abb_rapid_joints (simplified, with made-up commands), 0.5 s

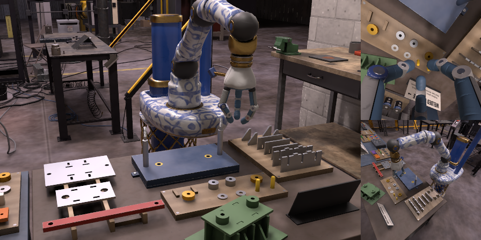R joints 7 42 0 58 0 83 -98, 623 -67 1041, -4 0 -100, -2 100 0, 24, tips 0 -20 147, 17 10 147, -18 10 147. Torso joints 520. Base. Camera 1513 -588 1388, -88 34 -33, 36 93 0
MoveAbsJ [6.6,41.6,-0.2,57.6,-0.2,83.0,-97.7], v10, fine, tool0;
g_MoveTo 24.1;
Set_thumb [0.0,-19.8,146.5];
Set_index [17.5,10.0,146.7];
Set_middle [-17.5,10.1,146.7];
Set_torso [520.2];
Set_base [0.0,0.0,0.0];

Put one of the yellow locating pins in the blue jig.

MoveAbsJ [11.2,59.5,10.8,42.9,1.8,79.2,-91.5], v300, fine, tool0;
g_MoveTo 24.3;
Set_thumb [0.0,-20.0,146.6];
Set_index [17.4,9.6,147.0];
Set_middle [-17.4,9.6,147.0];
Set_base [0.2,-0.1,0.0];
